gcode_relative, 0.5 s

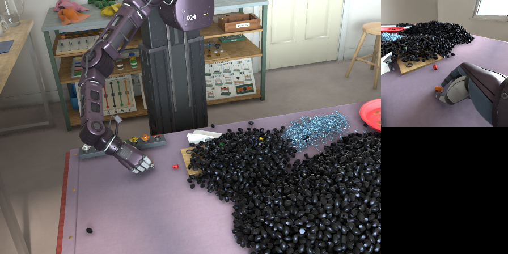R 404 -385 12, -13 60 -79, 98 21 0, 8, tips 14 25 105, 13 54 105, 6 37 62, -9 33 55, -18 33 50. Base. Camera 1402 -781 733, -76 42 -49, 52 85 -7

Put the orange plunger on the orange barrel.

G91 G1 X0.3 Y0.2 Z-0.9 A0.0 B0.0 C0.0 S4.0
M100 (thumb) -0.5 3.3 -0.2
M100 (index) 1.6 -4.6 -0.2
